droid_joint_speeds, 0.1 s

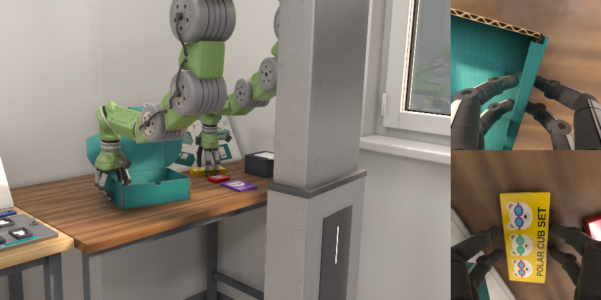R joints 21 30 24 28 25 -89 -146, 613 -406 821, 10 -6 -99, -87 48 -12, 67, tips 18 -42 147, 18 42 147, -18 42 147, -18 -42 147. L joints -11 5 42 45 35 -106 -48, 561 95 834, 7 -4 -100, 5 100 -4, 17, tips 18 16 143, 18 -17 143, -18 -22 144, -18 0 143. Torso joints 781. Base. Camera -735 1075 1324, 63 -75 -21, -76 -65 2

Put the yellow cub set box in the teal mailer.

[0.00, 0.03, -0.03, -0.02, -0.01, 0.02, -0.01, 0.53, 0.000, 0.029, 0.000, 0.000, -0.016, 0.000, 0.000, -0.016, 0.000, 0.000, 0.016, 0.000, 0.01, 0.00, 0.02, -0.03, -0.02, 0.01, 0.20, 0.85, 0.000, 0.000, 0.000, 0.000, 0.000, 0.000, 0.000, 0.000, 0.000, 0.000, 0.014, 0.020, 0.000, 0.000, 0.000, 0.00]
